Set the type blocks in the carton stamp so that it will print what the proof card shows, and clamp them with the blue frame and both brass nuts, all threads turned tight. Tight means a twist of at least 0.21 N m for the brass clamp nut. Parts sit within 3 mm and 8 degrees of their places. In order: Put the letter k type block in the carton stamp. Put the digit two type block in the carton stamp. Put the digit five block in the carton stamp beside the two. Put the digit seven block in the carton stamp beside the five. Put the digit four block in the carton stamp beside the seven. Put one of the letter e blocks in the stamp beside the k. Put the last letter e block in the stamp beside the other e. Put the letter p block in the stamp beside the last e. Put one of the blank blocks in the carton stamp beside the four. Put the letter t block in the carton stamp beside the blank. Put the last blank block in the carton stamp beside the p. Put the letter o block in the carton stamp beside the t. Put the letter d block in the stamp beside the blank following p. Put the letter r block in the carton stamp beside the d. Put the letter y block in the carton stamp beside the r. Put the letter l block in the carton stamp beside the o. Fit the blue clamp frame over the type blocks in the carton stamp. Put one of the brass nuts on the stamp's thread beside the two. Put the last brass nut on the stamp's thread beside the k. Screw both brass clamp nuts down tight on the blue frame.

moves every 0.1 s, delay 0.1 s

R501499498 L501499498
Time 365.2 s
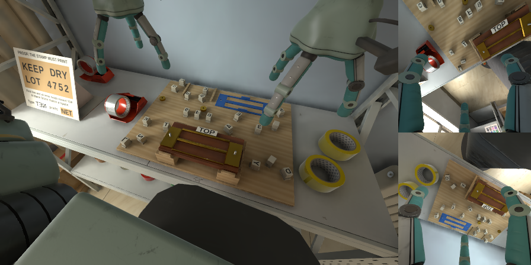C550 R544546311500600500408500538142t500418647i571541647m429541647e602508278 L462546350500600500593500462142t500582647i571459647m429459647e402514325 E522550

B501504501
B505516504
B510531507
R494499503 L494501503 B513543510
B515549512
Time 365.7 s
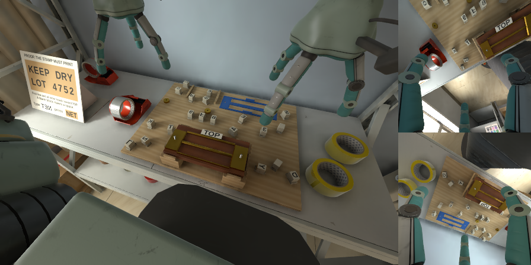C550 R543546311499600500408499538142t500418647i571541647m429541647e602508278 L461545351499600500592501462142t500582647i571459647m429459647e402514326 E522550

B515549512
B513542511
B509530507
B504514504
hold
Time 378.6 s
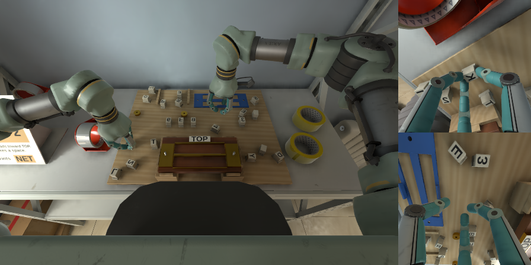C554 R521613362500600500454500411029t500460647i512507647m488507647e581545324 L437621326500600500502500600019t500532646i508494647m492494647e375566294 E500554

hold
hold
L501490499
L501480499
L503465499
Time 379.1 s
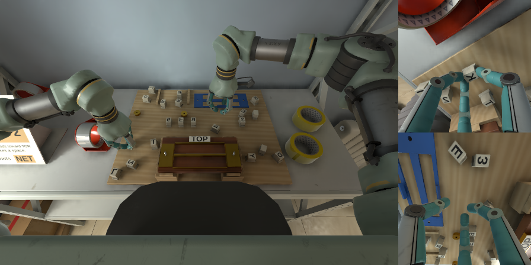C554 R521613362500600500454500411029t500460647i512507647m488507647e581545324 L437620326500600500502500600018t500532646i508495647m492495647e375565294 E500554

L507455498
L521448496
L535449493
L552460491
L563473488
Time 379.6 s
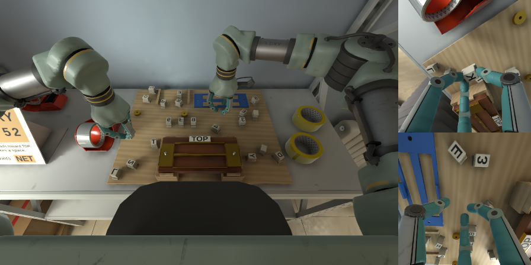C554 R521613362500600500454500411029t500460647i512507647m488507647e581545324 L444601325500600500502500600018t500532646i508495647m492495647e379557300 E500554

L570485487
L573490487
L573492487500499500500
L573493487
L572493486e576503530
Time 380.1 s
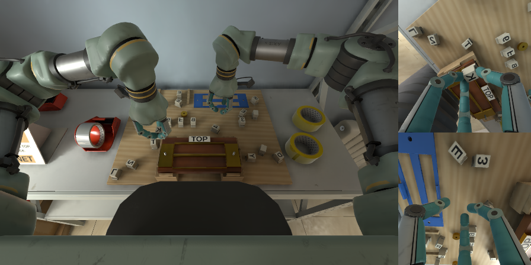C554 R521613362500600500454500411029t500460647i512507647m488507647e580545324 L473596320499600500502500600018t500532646i508495647m492495647e403554319 E500554

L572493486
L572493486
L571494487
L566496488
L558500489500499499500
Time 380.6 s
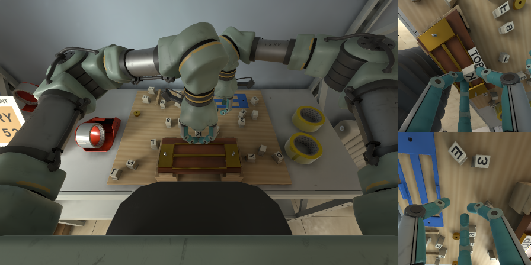C554 R521613362500600500454500411029t500460647i512507647m488507647e580545324 L502594315499600500502500600018t500532646i508495647m492495647e435554329 E500554

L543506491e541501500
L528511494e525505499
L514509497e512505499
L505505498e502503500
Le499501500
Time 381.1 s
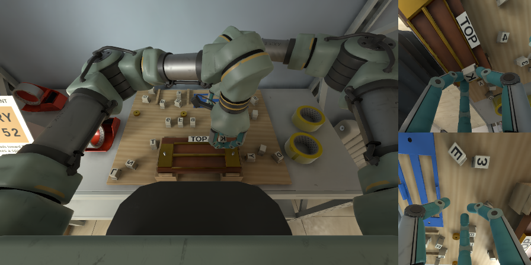C554 R521613362500600500454500411029t500460647i512507647m488507647e580545324 L517597312499600500501500600018t500532646i508495647m492495647e452554329 E500554

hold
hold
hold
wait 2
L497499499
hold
